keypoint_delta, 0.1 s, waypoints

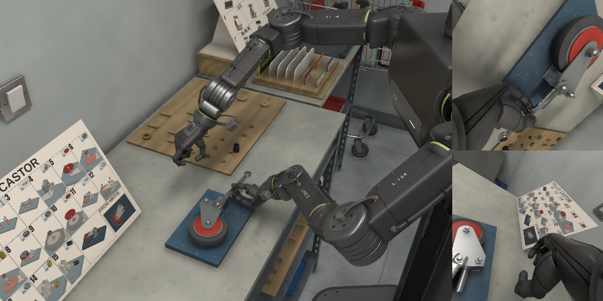R -95 797 983, 0 100 0, -88 0 -48, 15, tips 14 20 91, 14 59 91, 5 36 62, -9 34 56, -18 33 50. L 24 875 973, -82 0 57, 0 -100 0, 6, tips 13 -33 104, 20 -52 105, 6 -51 105, -8 -35 50, -19 -34 45. Base. Camera 938, 0 61 79, 100 0 0

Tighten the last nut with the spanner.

R500500500504500503496500499t499500500i500500500m500500499r500500500l500500500 L500499500500499501500508501t500501500i501501500m500500500r500500500l500500500 B500500500
